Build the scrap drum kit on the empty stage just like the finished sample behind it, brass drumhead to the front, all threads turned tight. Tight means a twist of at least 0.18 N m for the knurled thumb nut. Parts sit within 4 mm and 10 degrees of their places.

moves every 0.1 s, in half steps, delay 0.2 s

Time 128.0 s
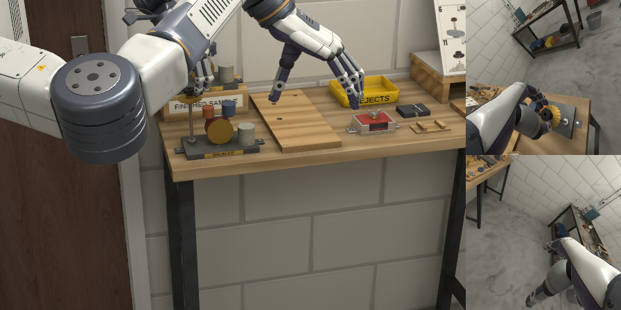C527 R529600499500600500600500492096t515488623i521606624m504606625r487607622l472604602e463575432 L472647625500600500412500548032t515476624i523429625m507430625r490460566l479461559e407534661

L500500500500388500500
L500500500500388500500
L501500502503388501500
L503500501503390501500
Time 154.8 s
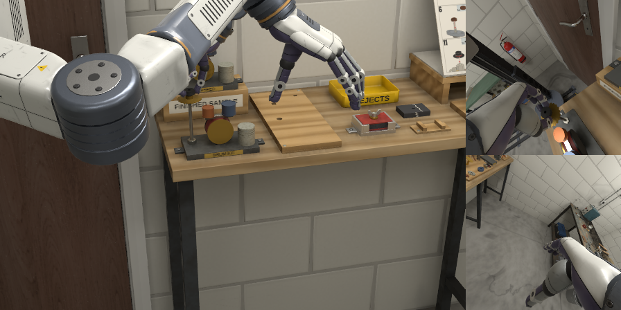C527 R529600499500600500600500492096t515488623i521606624m504606625r487607622l472604602e463575432 L472647625500600500598500518018t517470624i524435625m505437624r490457556l478458551e453534639

Lt496492498i500505499m501503499
Lt498496499i500502499m500501499
Lt500501500i500499500m499500500
Lt500502500i500497500m499497500
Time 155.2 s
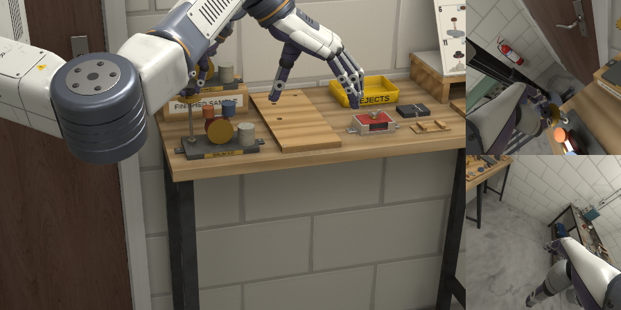C527 R529600499500600500600500492096t515488623i521606624m504606625r487607622l472604602e463575432 L472647625500600500599500514018t517470624i524436625m506438625r490457556l478458551e453534639

Lt500504500i500495500m500495500
Lt499507500i500493500m501490500r500501502l500501501
Lt499506500i500495500m501492500r500500504l501502505
Lt499504500m501495500r500501504l500501503
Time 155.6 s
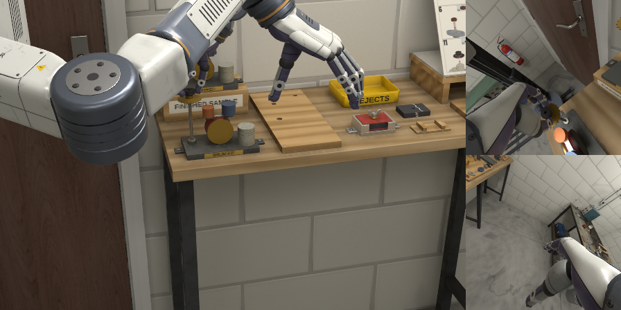C527 R529600499500600500600500492096t515488623i521606624m504606625r487607622l472604602e463575432 L472647625500600500599500514022t517472624i524434625m505436625r490457556l478458551e453534639

Lr500502506l501502505
Lt499501500l500500503
Lr500500503
L500492500t499500500r500500502l500500502
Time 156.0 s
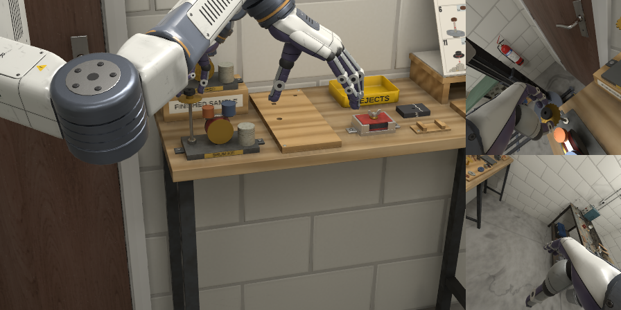C527 R529600499500600500600500492096t515488623i521606624m504606625r487607622l472604602e463575432 L472647625500600500599500514036t516478624i524428625m506427625r490458561l478460555e453534639

L500484500r500500502
L500472500500494500500
L500462500500482500500l501500501
L500468500500452500500r500500501
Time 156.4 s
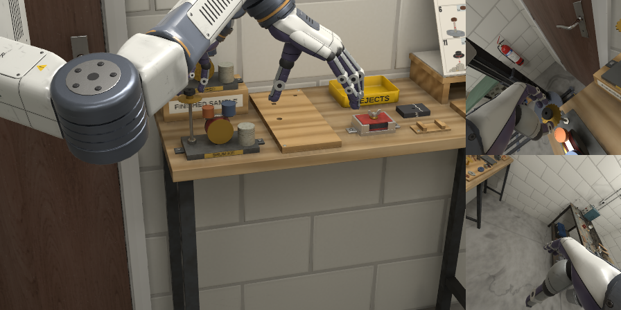C527 R529600499500600500600500492096t515488623i521606624m504606625r487607622l472604602e463575432 L472646625500600500599500514036t515479624i524428625m506427625r490459565l478460558e452533639

L498484501500418500500
L499496503500396500500l500501501
L501500502500390500500
L500500500498388501500
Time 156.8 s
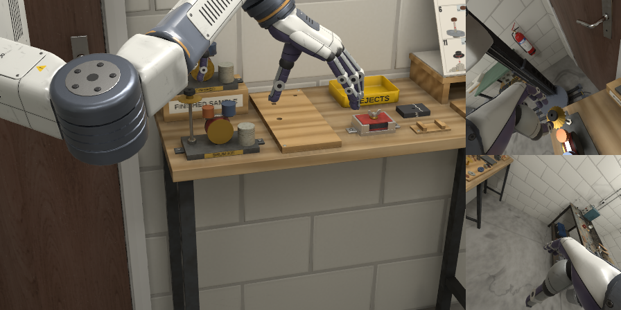C527 R529600499500600500600500492096t515488623i521606624m504606625r487607622l472604602e463575432 L472640625500600500590499543036t515479624i524428625m506427625r490459566l479460559e446531644

L499500498497388499500
L499500498499388498500
L499500498500390500500e428478518
L500500500500418500500
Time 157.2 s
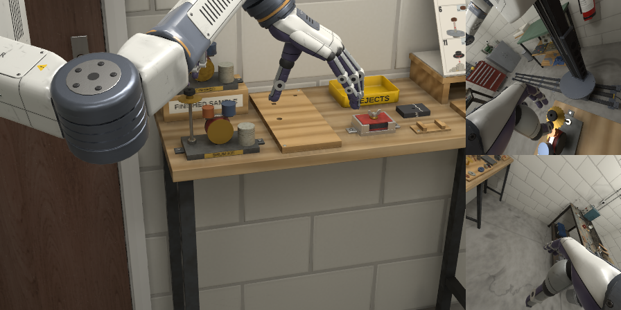C527 R529600499500600500600500492096t515488623i521606624m504606625r487607622l472604602e463575432 L472640625500600500535500594036t515479624i524428625m506427625r490460566l478461560e431532653

L501500502500460500500
hold
hold
hold
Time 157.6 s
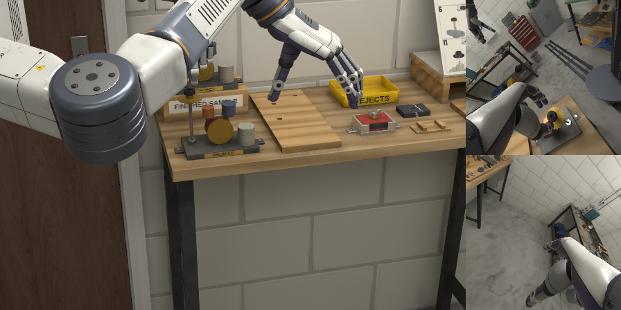C527 R528600499500600500600500492096t515488623i521606624m504606625r487607622l472604602e463575432 L472640625500600500480500598036t515479624i524428625m506427625r490460566l478461560e421529656

Li500499500
Lt500505501i499493502m499507497
Lt500516502i497481502m499518485
Lt500526500i494476500m499528466
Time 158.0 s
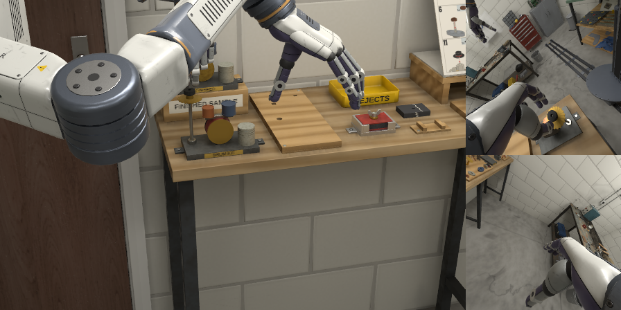C527 R529600499500600500600500492096t515488623i521606624m504606625r487607622l472604602e463575432 L472640625500600500480500598036t515479624i524428625m506427625r490460566l478461560e421529656

Lt500528498i493476497m500522459
Li494484496m501509470
Lt500510498m501500484
Lm501500492
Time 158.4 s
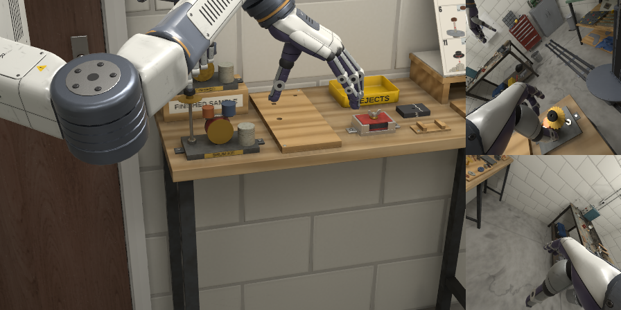C527 R529600499500600500600500492096t515488623i521606624m504606625r487607622l472604602e463575432 L472640625500600500480500598058t515502625i518403626m505455593r490460566l478461560e421529656

Lm500501495
hold
hold
Le512490492
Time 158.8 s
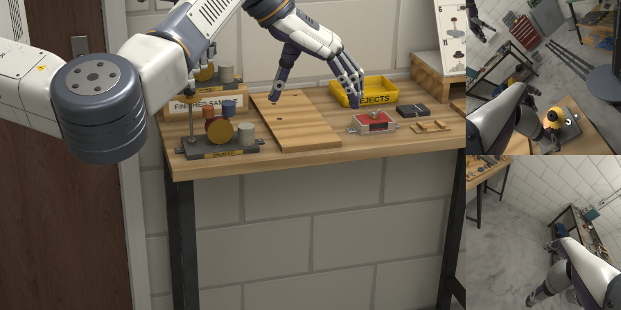C527 R529600499500600500600500492096t515488623i521606624m504606625r487607622l472604602e463575432 L472640625500600500480500598072t515512623i515395623m506456576r490460566l478461560e421529656

Le530474477
Le545466464
Le553466456
Le553468454
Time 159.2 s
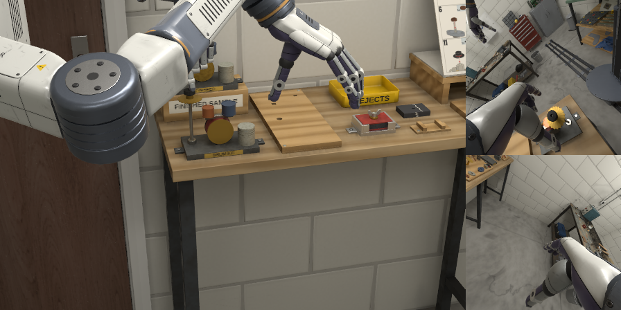C527 R529600499500600500600500492096t515488623i521606624m504606625r487607622l472604602e463575432 L472640625500600500480500598072t515512623i515395623m506456574r490460566l478461560e423527654

Le556472451
Le557476449
L498500501e559480445
Le560486439
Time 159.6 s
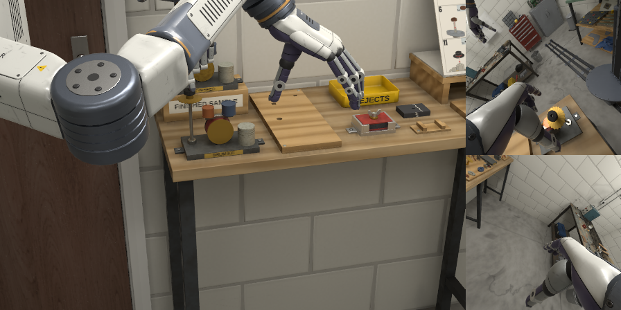C527 R529600499500600500600500492096t515488623i521606624m504606625r487607622l472604602e463575432 L472640625500600500480500598072t515512623i515395623m506456574r490460566l478461560e434520645

Le564490434
Lt500498501i500503502e562496435
L499500498501500497500t500489501i500519502
L497502499502500492500i500518502
